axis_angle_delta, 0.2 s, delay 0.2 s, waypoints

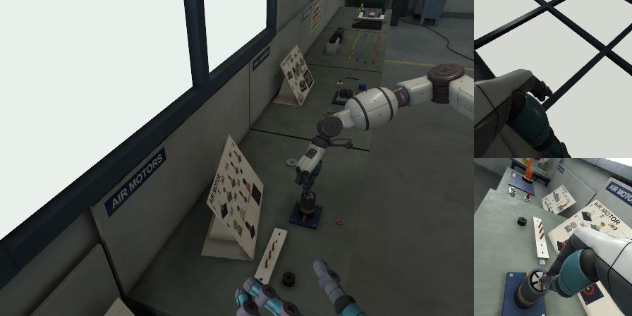R 674 -295 142, 2 10 -100, 47 88 9, 0, tips 22 46 153, 25 65 155, 9 56 79. L 570 454 601, 79 -59 17, -50 -77 -39, 119, tips 21 14 152, 30 -130 154, 6 -130 154. Base. Camera 525 738 1003, 32 -75 -58, -93 -37 -2

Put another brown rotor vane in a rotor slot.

right position: 0.0 0.0 -0.9; rotation: -0.82 -0.58 0.02 0.2; thumb: 0.1 1.0 -0.4; index: 0.1 -0.8 -0.2; middle: 0.0 -0.1 0.0
left position: 0.0 0.0 0.0; rotation: -0.13 -0.21 0.97 0.1
base: 0.0 0.0 0.0
